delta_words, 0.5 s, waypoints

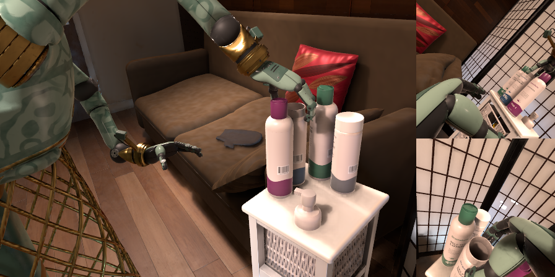R 140 248 567, 24 94 24, 71 0 -70, 54, tips 13 6 104, 18 73 106, 3 73 105. L -110 390 661, 59 0 -81, -81 0 -59, 81, tips 13 10 103, 18 -89 104, 3 -90 105. Camera 1162, -5 46 89, 99 11 0

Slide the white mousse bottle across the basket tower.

R right 0 tipaway 0 close 15t500508500i500494500m500491500 L right 1 tipaway 0t500500500i500500500
